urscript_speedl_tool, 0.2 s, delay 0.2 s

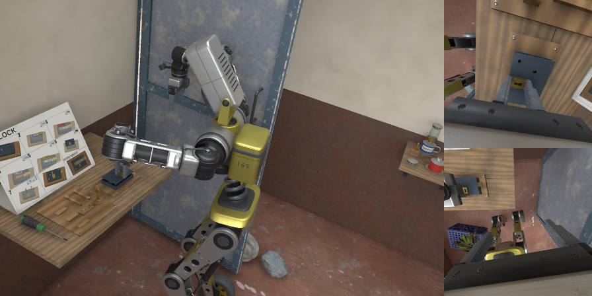R -74 853 1693, 0 100 0, 28 0 96, 110. L -266 1124 1503, 0 100 0, -88 0 47, 28. Base. Camera 2005, 8 53 85, 99 -14 0

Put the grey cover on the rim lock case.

speedl(in_tool([0.000, 0.000, 0.000, 0.00, 0.00, 0.00]), a=5) # right
rq_move(0) # right
speedl(in_tool([0.001, 0.000, 0.026, 0.00, 0.00, 0.00]), a=5) # left
rq_move(254) # left
set_base([0.000, 0.000, 0.00])
